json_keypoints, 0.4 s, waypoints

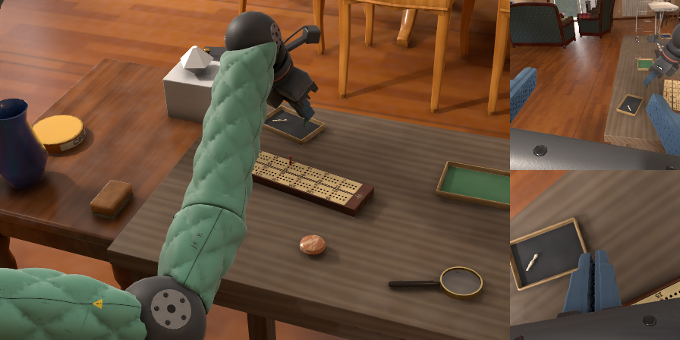R 974 16 81, 49 12 -86, 25 -97 1, 3. L 764 403 311, 80 -60 -7, -59 -75 -30, 110. Camera 386 -1096 875, 32 74 -59, 90 -44 -6
{"right": {"points": [915.6, 1.3, 184.9, 971.3, 26.6, 81.1, 977.1, 4.4, 81.3]}, "left": {"points": [667.9, 474.8, 319.1, 725.4, 354.3, 291.0, 801.9, 451.6, 330.4]}}

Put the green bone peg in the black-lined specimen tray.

{"right": {"points": [941.6, 59.8, 153.5, 986.9, 82.8, 44.3, 992.4, 63.6, 44.4]}, "left": {"points": [667.8, 475.0, 319.1, 725.3, 354.5, 290.9, 801.8, 451.8, 330.6]}}
